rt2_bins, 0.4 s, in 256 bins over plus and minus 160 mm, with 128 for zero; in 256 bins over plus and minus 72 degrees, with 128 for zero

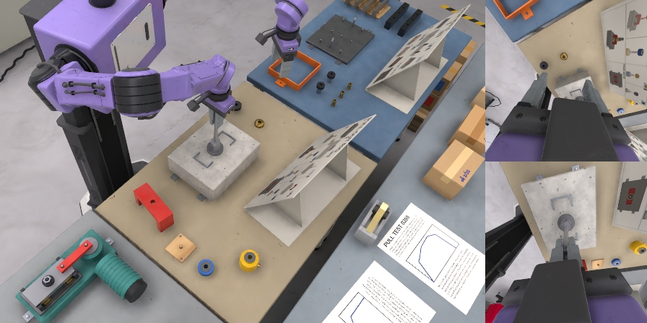R 380 14 205, 0 0 -100, 96 -27 0, 11. L 485 260 282, 0 0 -100, 64 -77 0, 70. Base. Camera 716 -770 1237, -16 54 -82, 91 40 8

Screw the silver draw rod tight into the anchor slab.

0 129 128 129 128 129 49 254 128 128 128 128 128 128 64 128 128 128
